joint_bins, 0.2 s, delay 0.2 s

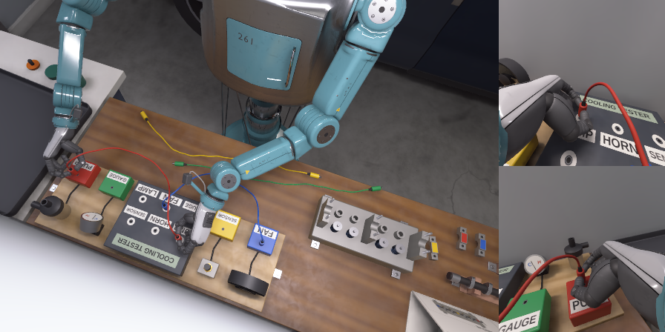R joints 41 64 -67 77 43 0 93, 564 -403 69, 42 63 -65, 84 -54 3, 4, tips 18 33 106, 18 59 108, 6 45 63. L joints 40 -3 -48 62 -20 -41 113, 630 -46 69, 44 -62 -65, -84 -55 -4, 4, tips 18 -33 106, 18 -59 108, 6 -45 62. Torso joints 365. Base. Camera 716 159 927, -38 -11 -92, -35 94 4

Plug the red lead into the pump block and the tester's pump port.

127 127 128 126 128 129 128 0 128 128 128 128 128 128 128 128 128 132 130 120 124 129 129 137 0 128 128 128 128 128 128 128 128 128 128 128 128 128
